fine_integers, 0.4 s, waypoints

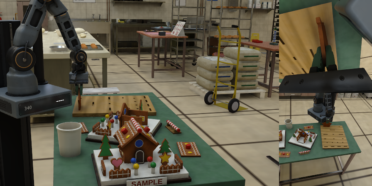R 139 273 106, 0 0 -100, -67 -75 0, 8. Base. Camera 1566 -844 559, -65 72 -25, 74 67 1
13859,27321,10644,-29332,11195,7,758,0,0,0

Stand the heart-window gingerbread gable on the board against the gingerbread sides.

13927,27337,12761,-29326,11199,11,474,1,0,0
